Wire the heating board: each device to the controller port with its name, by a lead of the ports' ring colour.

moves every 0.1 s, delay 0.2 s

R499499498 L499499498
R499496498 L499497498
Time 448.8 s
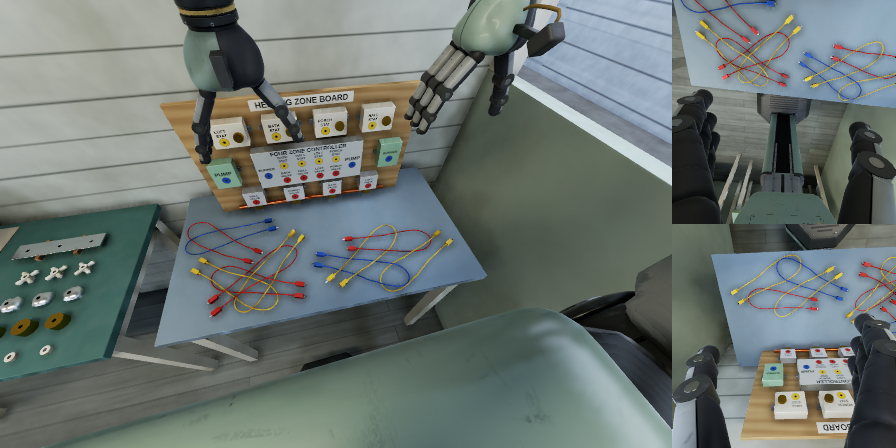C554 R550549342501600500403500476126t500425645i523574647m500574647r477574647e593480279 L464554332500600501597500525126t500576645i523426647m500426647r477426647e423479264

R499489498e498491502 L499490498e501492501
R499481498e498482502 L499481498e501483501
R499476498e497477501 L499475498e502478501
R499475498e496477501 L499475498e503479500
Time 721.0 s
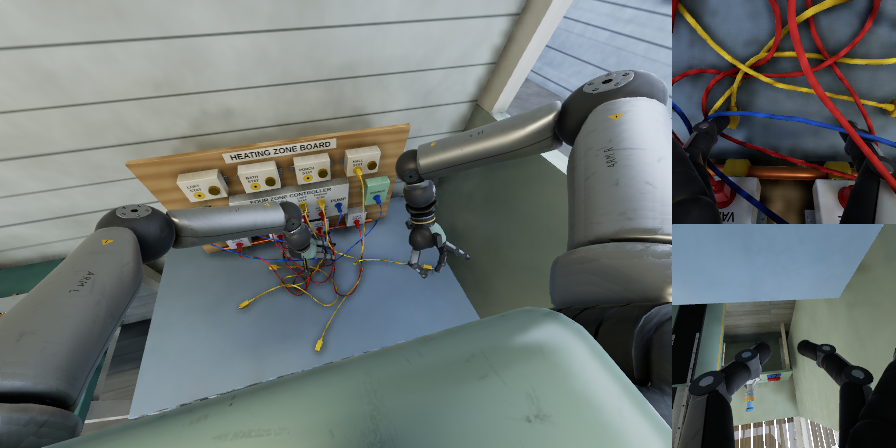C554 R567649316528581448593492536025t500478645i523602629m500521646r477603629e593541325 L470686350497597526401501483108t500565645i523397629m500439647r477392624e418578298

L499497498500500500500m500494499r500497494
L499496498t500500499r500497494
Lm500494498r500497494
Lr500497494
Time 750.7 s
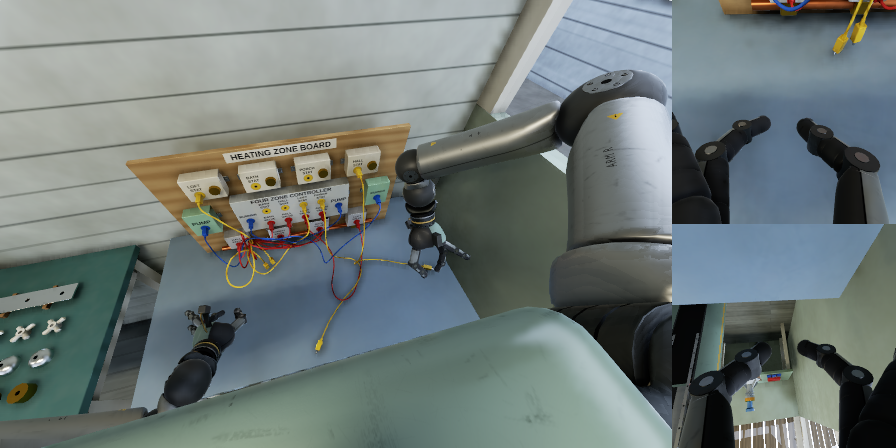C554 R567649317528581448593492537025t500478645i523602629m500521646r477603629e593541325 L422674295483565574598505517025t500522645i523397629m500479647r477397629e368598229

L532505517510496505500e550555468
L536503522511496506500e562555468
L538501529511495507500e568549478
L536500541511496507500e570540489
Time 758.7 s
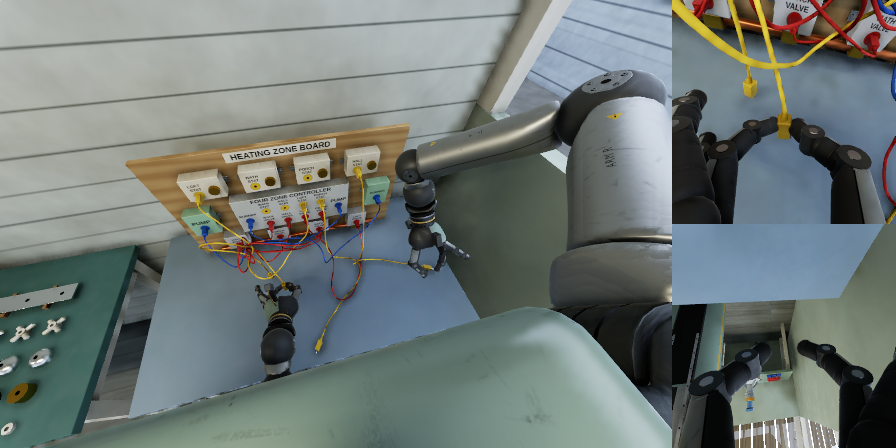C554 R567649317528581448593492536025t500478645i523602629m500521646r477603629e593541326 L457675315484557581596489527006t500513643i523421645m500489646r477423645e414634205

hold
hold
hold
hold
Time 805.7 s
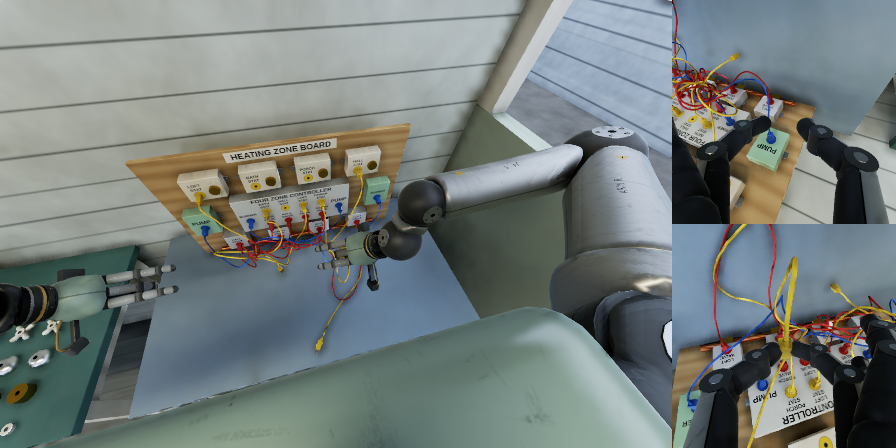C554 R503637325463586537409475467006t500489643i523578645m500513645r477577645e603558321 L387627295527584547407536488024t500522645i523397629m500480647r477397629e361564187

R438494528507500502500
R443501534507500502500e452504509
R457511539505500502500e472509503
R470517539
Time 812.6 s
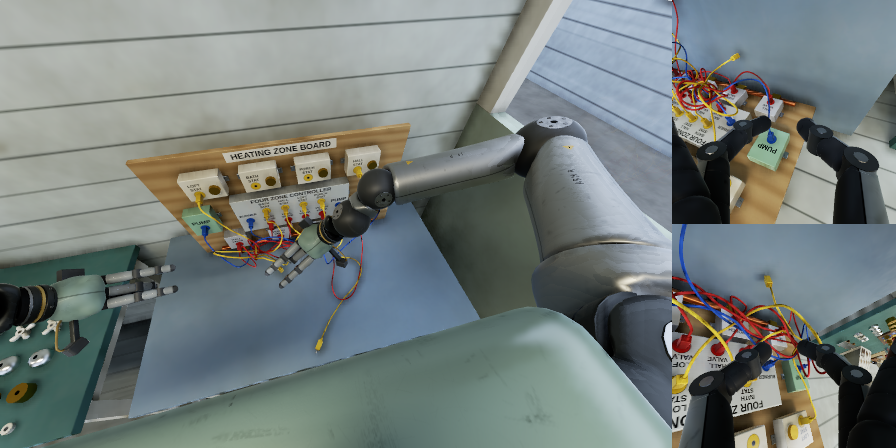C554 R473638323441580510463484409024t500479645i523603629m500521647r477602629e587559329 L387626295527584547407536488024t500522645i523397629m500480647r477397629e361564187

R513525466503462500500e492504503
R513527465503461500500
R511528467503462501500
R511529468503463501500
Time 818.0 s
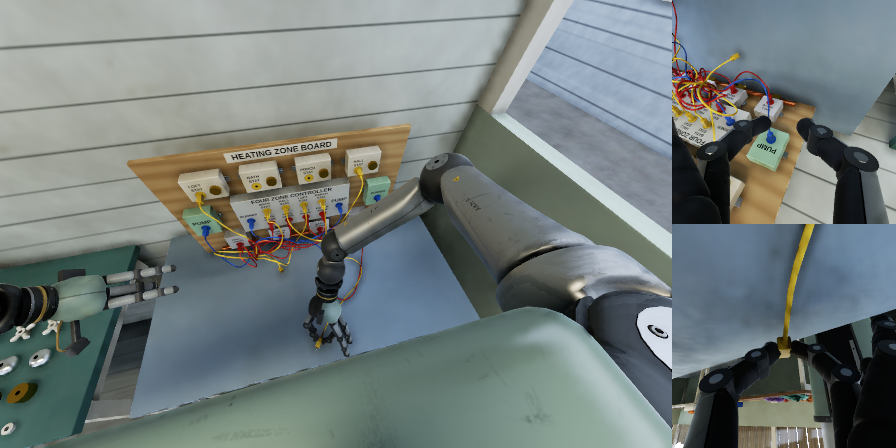C554 R489681281484582445595497468006t500488644i523585642m500512646r477583643e559574332 L388627295527584547408536488024t500522645i523397629m500480647r477397629e362564187

R504453523498534498500i500497501r500496502
R503455525498536499500e554482489
R502459526497536499500i500497501e547483487
R502461528497537499500i500497501e542484485
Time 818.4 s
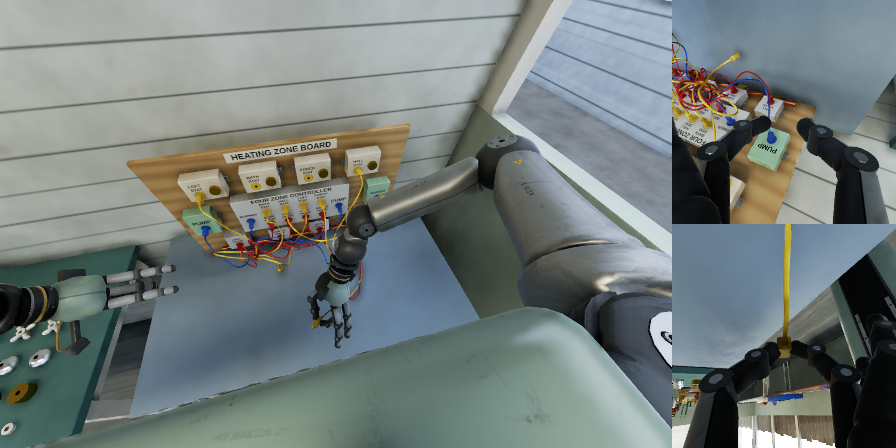C554 R489660291461581457568494427006t500488644i523581644m500512646r477579645e582565330 L387627295527584547407536488024t500522645i523397629m500480647r477397629e361564187

R502462529497538500500
R502464530497538500500
R501466531497538500500
R500467532497537501500
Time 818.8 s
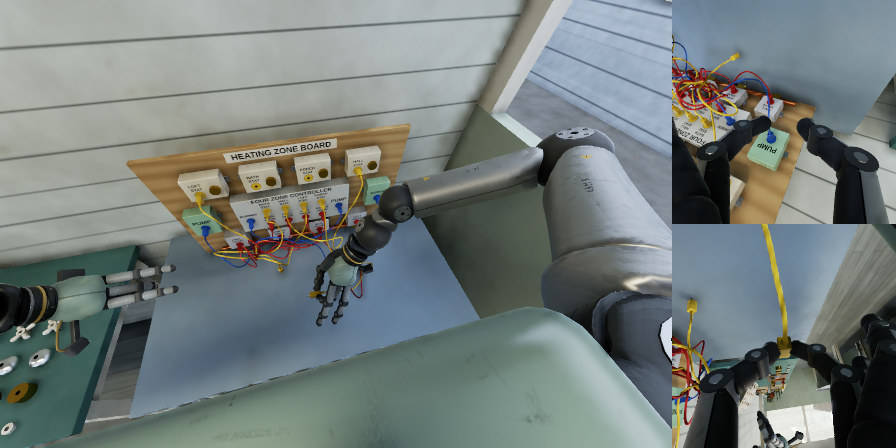C554 R489644304444581481519490402006t500488644i523578645m500512646r477578645e599559323 L387627295527584547407536488024t500522645i523397629m500480647r477397629e361564187

R500469532497537501500e506485496
R499469534498538501500
R498471534498537501500
R497472537497538502500
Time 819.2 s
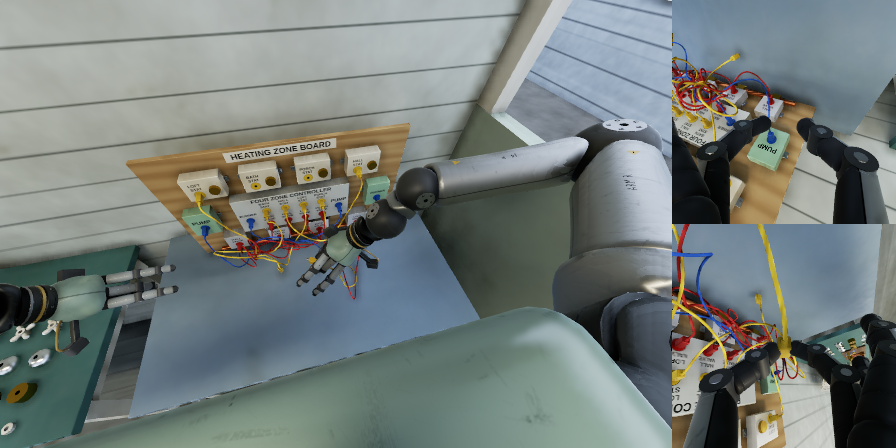C554 R488630320441580511464486408006t500488644i523578645m500512646r477578645e603552321 L387626295527584547407536488024t500522645i523397629m500480647r477397629e361564187

R497474539498538502500
R496475542498537502500e458469518
R494478544499532502500
R493482547499525501500
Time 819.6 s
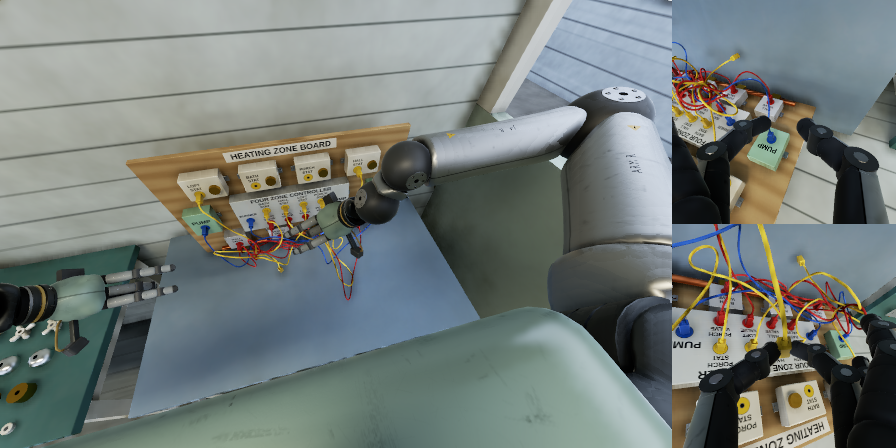C554 R487619338453579539421482441006t500488644i523578645m500512646r477578645e591542327 L387626295527584547407536488024t500522645i523397629m500480647r477397629e361564187

R495489540499516501500
R497494529
R499498516501502500500
hold
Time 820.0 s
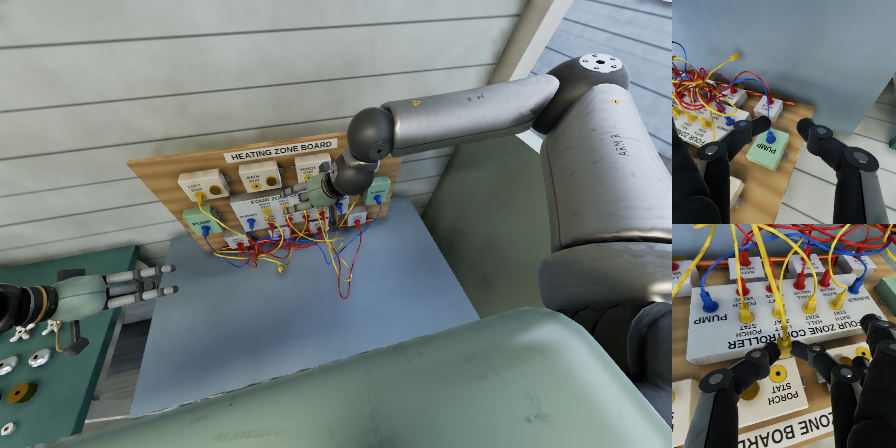C554 R484614354463579549409481463006t500488644i523578645m500512646r477578645e583538330 L388627295527584547408536488024t500522645i523397629m500480647r477397629e362564187

hold
hold
hold
hold
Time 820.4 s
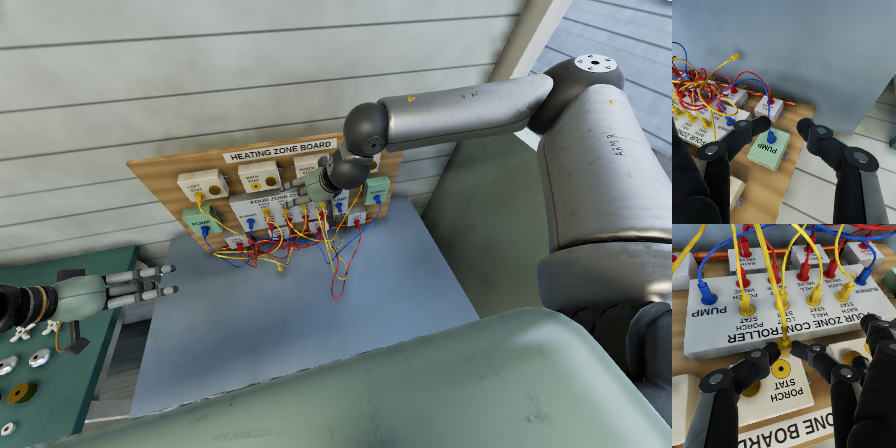C554 R484614357464579550409481463006t500488644i523578645m500512646r477578645e581538330 L387627295527584547407536488024t500522645i523397629m500480647r477397629e361564187

hold
R502500499
hold
hold
hold
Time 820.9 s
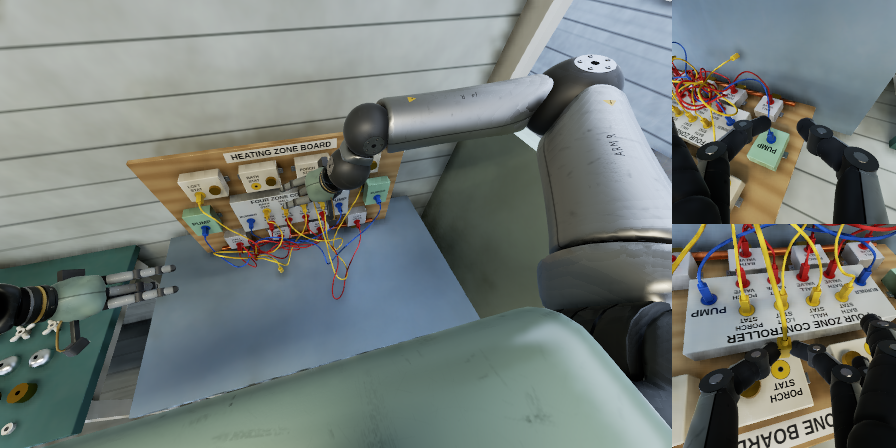C554 R484614357464579550409481463006t500488644i523578645m500512646r477578645e581538330 L387627295527584547407536488024t500522645i523397629m500480647r477397629e361564187

R501497504
R501494508499501500500
R500493510
R499494511e498496500
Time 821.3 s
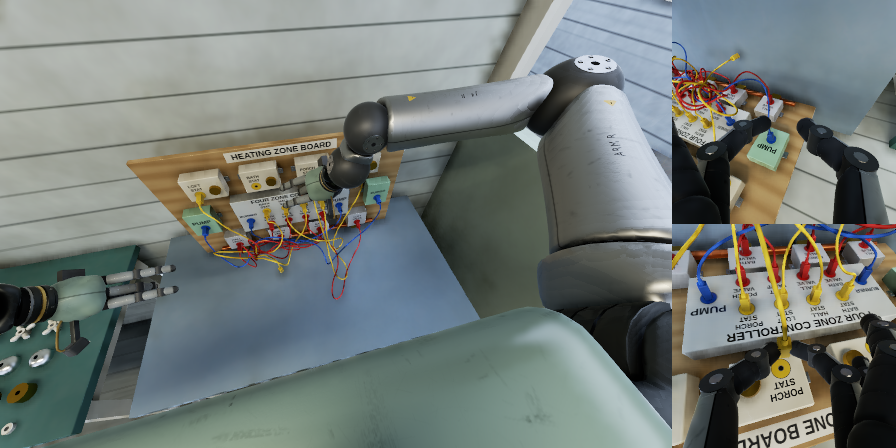C554 R484613359464579550409481464006t500488644i523578645m500512646r477578645e581538330 L387627295527584547407536488024t500522645i523397629m500480647r477397629e361564187

R499496510e498497500
R500497508500501500500
R500499506
R500499505
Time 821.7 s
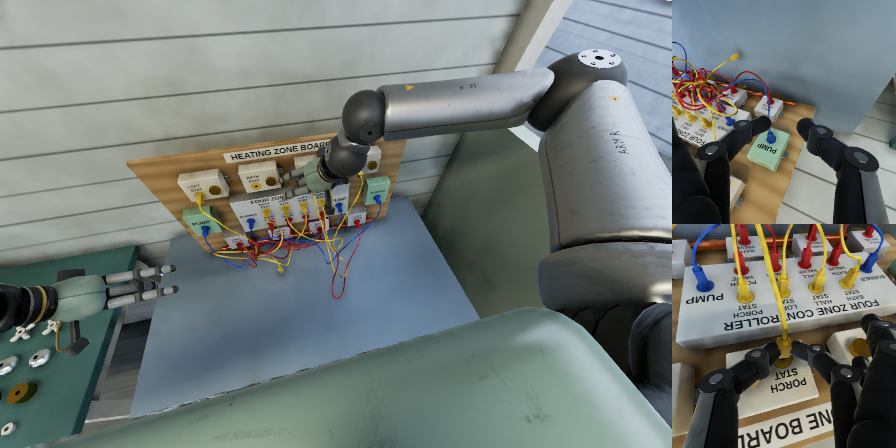C554 R483611363464579550408481465006t500488644i523578645m500512646r477578645e581537330 L387627295527584547407536488024t500522645i523397629m500480647r477397629e361564187

R500499504
R500499505
R500499506t500535477m500448452
R499500508
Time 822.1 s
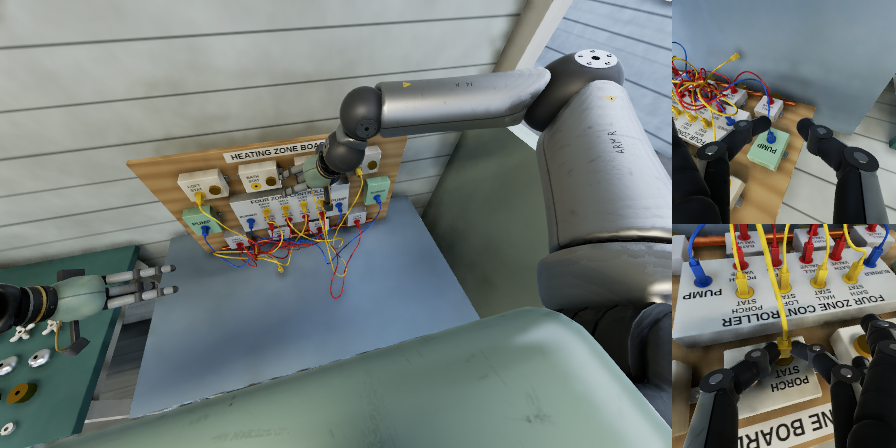C554 R482611366465580549408481465006t500488644i523578645m500512646r477578645e580537330 L387627295527584547407536488024t500522645i523397629m500480647r477397629e361564187

R498500509
R498500510
R499501509
R500500506501500501500
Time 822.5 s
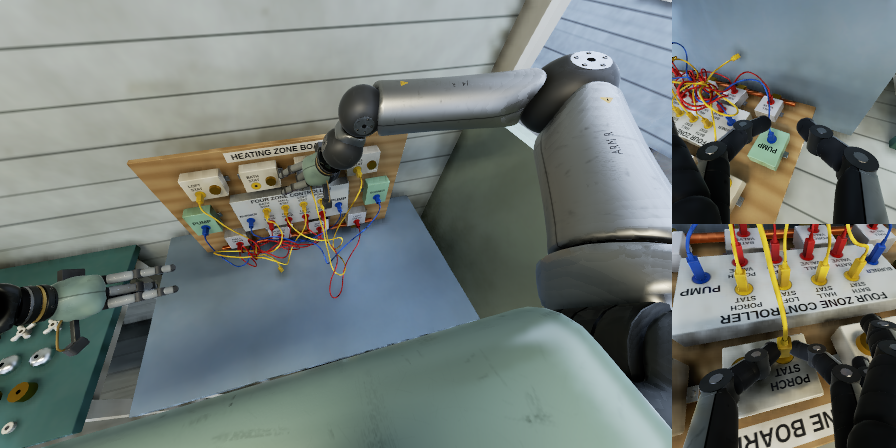C554 R481611368465580549408481465006t500488644i523578645m500512646r477578645e579537332 L387626295527584547407536488024t500522645i523397629m500480647r477397629e361564188

Rt500535475m500448454
hold
hold
hold
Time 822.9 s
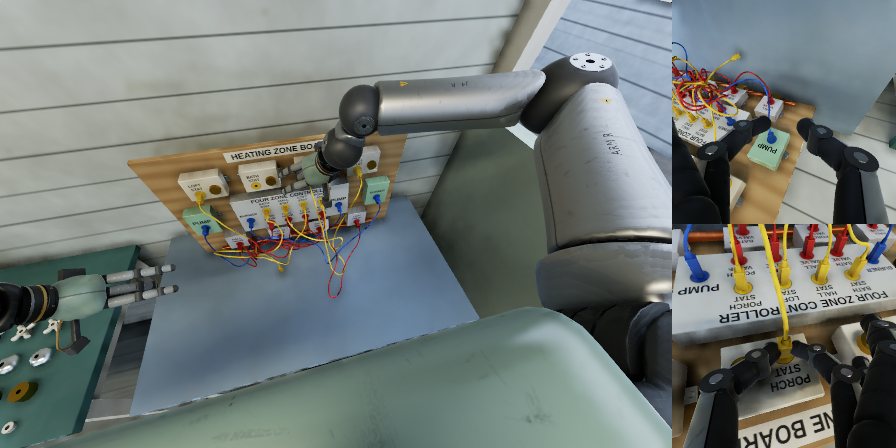C554 R481612369464579549408481465006t500489643i523578645m500512646r477578645e579538332 L387626296527584547407536488024t500522645i523397629m500480647r477397629e361564189

hold
R500499503
R501499500
R502499498
R502498496
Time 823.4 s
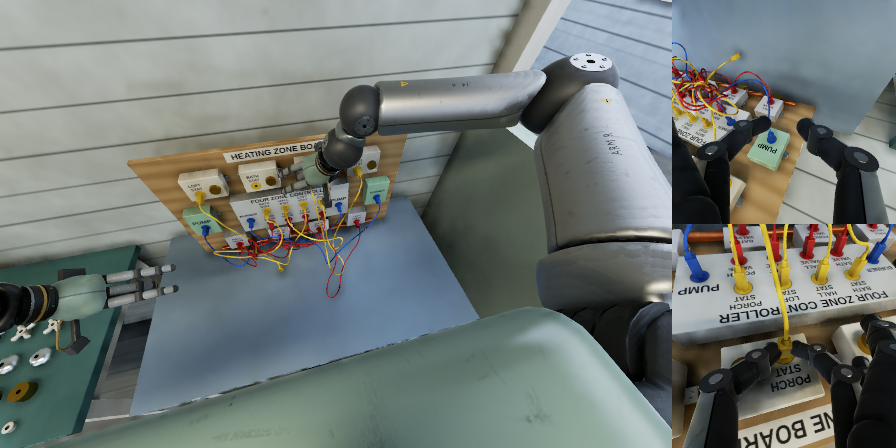C554 R481612368464579549408481465006t500489643i523578645m500512646r477578645e579538332 L387626296527584547407536488024t500522645i523397629m500480647r477397629e361564188

hold
hold
R502499498t500528484m500456469
R501499499t500510496m500482493
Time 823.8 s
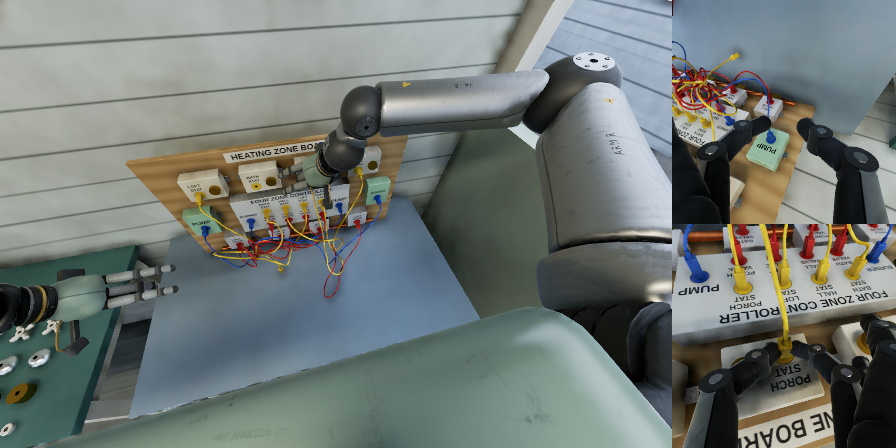C554 R482611367465579550408481465006t500488643i523578645m500512646r477578645e580538330 L387627295527584547407536488024t500522645i523397629m500480647r477397629e361564187

Rt500499500m500499500
Rm500500499
Rt500500499m500500499
Rt500500499m500500499
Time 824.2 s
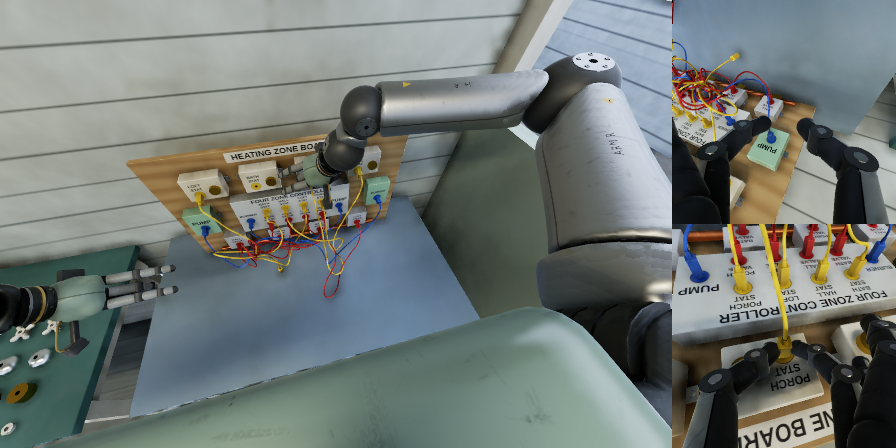C554 R482611367464579550408481465010t500486644i523578645m500514648r477578645e580538330 L387626295527584547407536488024t500522645i523397629m500480647r477397629e361564187

R502499499t500498499m500502499
Rt500493500i500508496m500507499r500508496
Rt500491501i500514493m500507500r500514492
Rt500494501i500514492m500504500r500514492
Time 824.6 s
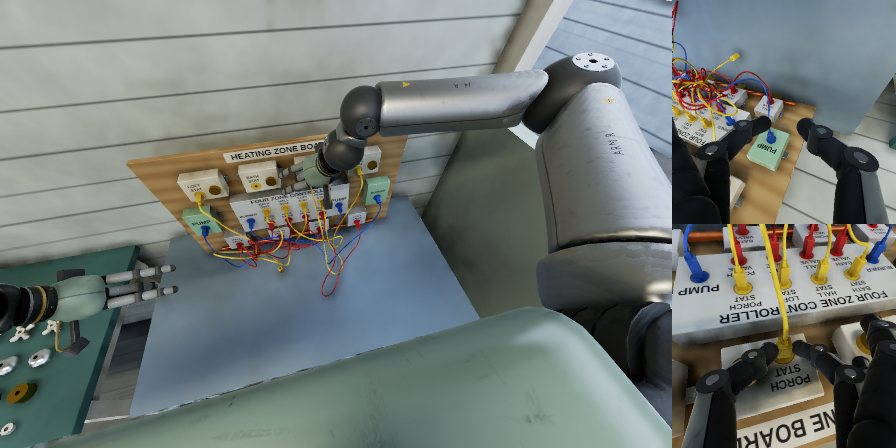C554 R482611367464579550408481465014t500485643i523578645m500516647r477578645e580538330 L387627295527584547407536488024t500522645i523397629m500480647r477397629e361564187

Ri500513491r500513491
Rt500499501i500512491r500512491
Rr500509493
Rr500506495
